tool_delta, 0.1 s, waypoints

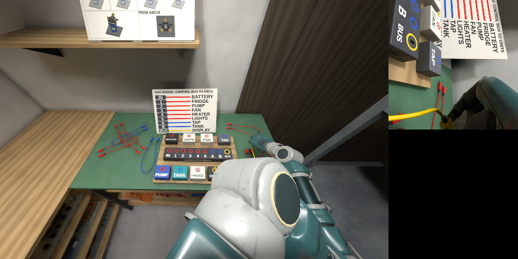R 333 595 411, 30 78 54, -77 -14 62, 3, tips 15 33 124, 16 58 125, 7 45 62, -10 43 56, -22 42 51. Base. Head -54 49. Camera 1521, 0 76 65, 100 0 0

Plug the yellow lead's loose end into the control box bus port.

R521504478494532486497t504522492i504478490m500500501r500499500l500500500 B500500500 E503500
